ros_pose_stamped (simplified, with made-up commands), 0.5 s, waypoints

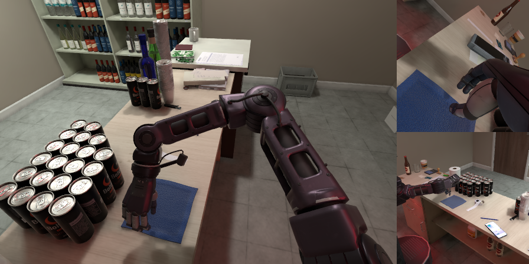R 432 -245 55, 0 0 -100, 3 100 0, 26, tips 12 20 104, 18 59 106, 3 58 105, -10 59 102, -23 61 92. Camera 247 -12 536, 19 -76 -62, -97 -22 -2
pose: {position: {x: 0.4323, y: -0.2454, z: 0.0553}, orientation: {x: 0.015, y: 1.000, z: 0.002, w: 0.000}}
gripper: {position: 0.0262}
thumb: {thumb_x: 0.0125, thumb_y: 0.0199, thumb_z: 0.1045}
index: {index_x: 0.0176, index_y: 0.0588, index_z: 0.1056}
middle: {middle_x: 0.0034, middle_y: 0.0585, middle_z: 0.1051}
ring: {ring_x: -0.0105, ring_y: 0.0592, ring_z: 0.1024}
little: {little_x: -0.0230, little_y: 0.0611, little_z: 0.0918}

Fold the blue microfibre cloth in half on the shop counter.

pose: {position: {x: 0.4323, y: -0.2469, z: 0.0135}, orientation: {x: 0.015, y: 1.000, z: 0.002, w: 0.000}}
gripper: {position: 0.0264}
thumb: {thumb_x: 0.0126, thumb_y: 0.0195, thumb_z: 0.1045}
index: {index_x: 0.0176, index_y: 0.0587, index_z: 0.1050}
middle: {middle_x: 0.0034, middle_y: 0.0585, middle_z: 0.1044}
ring: {ring_x: -0.0105, ring_y: 0.0599, ring_z: 0.1024}
little: {little_x: -0.0228, little_y: 0.0606, little_z: 0.0918}
